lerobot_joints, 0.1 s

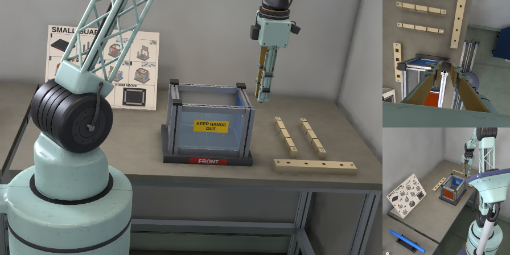R joints 53 26 111 -1 42 38, 441 -540 253, 0 -1 -100, -100 0 0, 28. Torso joints 161. Base. Camera -1125 -116 888, 89 -12 -44, -9 -99 9
{"j1.pos": 52.5, "j2.pos": 25.7, "j3.pos": 111.4, "j4.pos": -0.7, "j5.pos": 42.3, "j6.pos": 38.2, "grip.pos": 16, "t1.pos": 160.7, "forward.pos": 0.0, "left.pos": 0.0, "turn_left.pos": 0.0}

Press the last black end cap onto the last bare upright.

{"j1.pos": 52.5, "j2.pos": 26.3, "j3.pos": 111.5, "j4.pos": 0.0, "j5.pos": 42.2, "j6.pos": 37.7, "grip.pos": 0, "t1.pos": 160.7, "forward.pos": 0.1, "left.pos": 0.1, "turn_left.pos": 0.0}
